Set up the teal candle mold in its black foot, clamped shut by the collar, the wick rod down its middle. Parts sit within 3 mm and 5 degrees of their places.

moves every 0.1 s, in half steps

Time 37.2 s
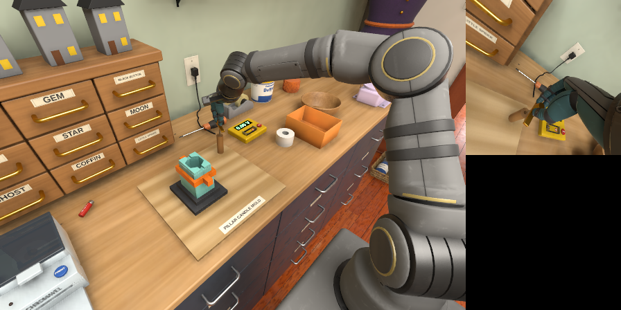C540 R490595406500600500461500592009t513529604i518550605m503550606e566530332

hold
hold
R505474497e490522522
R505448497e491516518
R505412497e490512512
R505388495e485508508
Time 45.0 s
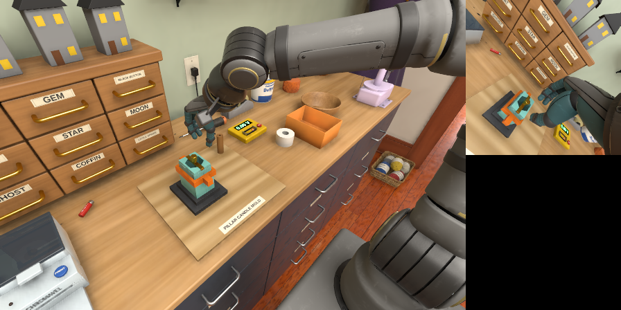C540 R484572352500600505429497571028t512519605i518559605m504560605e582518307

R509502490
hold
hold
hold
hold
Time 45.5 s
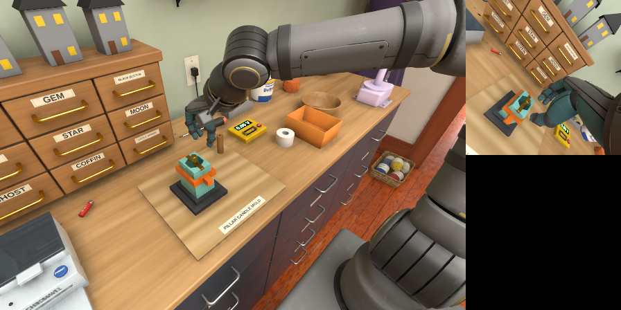C540 R485572352500600505430497571028t512519605i518559605m504560605e583518307

hold
hold
hold
hold
hold
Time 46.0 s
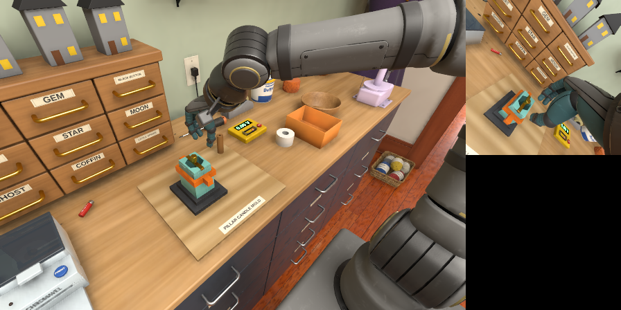C540 R485572352500600504430497571028t512519605i518559605m504560605e583518307

done
